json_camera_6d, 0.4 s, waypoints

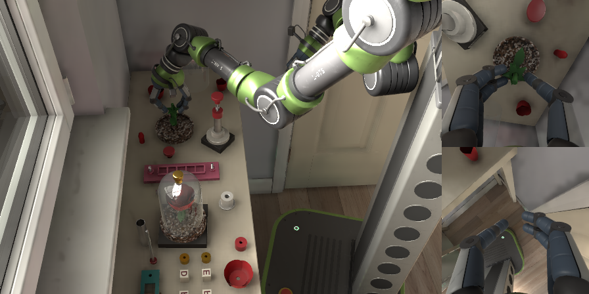R 219 -246 1529, -37 44 82, 52 -63 58, 22, tips 0 -20 145, 12 19 147, -12 19 147. L -141 -115 1407, 4 68 73, -99 15 -9, 27, tips 0 23 145, 12 -22 146, -12 -20 147. Base. Camera 1795, -1 -67 -74
{"right": {"position": [0.219, -0.246, 1.529], "rotation": [-0.769, -0.639, -0.007, 0.519, -0.631, 0.577], "gripper": 0.022, "thumb": [0.000, -0.020, 0.145], "index": [0.012, 0.019, 0.147], "middle": [-0.012, 0.019, 0.147]}, "left": {"position": [-0.141, -0.115, 1.407], "rotation": [0.168, 0.716, -0.677, -0.985, 0.148, -0.088], "gripper": 0.027, "thumb": [0.000, 0.023, 0.145], "index": [0.012, -0.022, 0.146], "middle": [-0.012, -0.020, 0.147]}, "base": [0.000, 0.000, 0.000]}

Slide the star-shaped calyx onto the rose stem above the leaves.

{"right": {"position": [0.219, -0.246, 1.529], "rotation": [-0.769, -0.639, -0.007, 0.519, -0.631, 0.576], "gripper": 0.023, "thumb": [0.000, -0.020, 0.145], "index": [0.012, 0.019, 0.147], "middle": [-0.012, 0.019, 0.147]}, "left": {"position": [-0.141, -0.115, 1.407], "rotation": [0.168, 0.716, -0.677, -0.985, 0.148, -0.088], "gripper": 0.034, "thumb": [0.000, 0.027, 0.145], "index": [0.012, -0.027, 0.146], "middle": [-0.012, -0.024, 0.147]}, "base": [0.000, 0.000, 0.000]}
